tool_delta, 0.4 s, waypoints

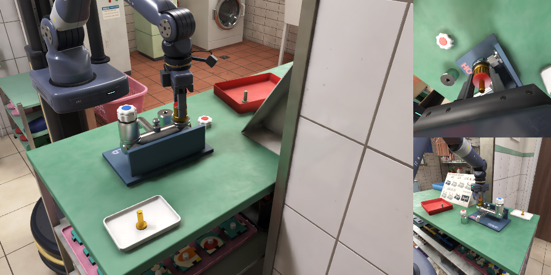R -68 432 822, 0 100 0, 30 0 -95, 35. Base. Camera 552, 0 54 84, 100 -1 0

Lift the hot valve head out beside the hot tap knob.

R500500497500500430465 B500500500
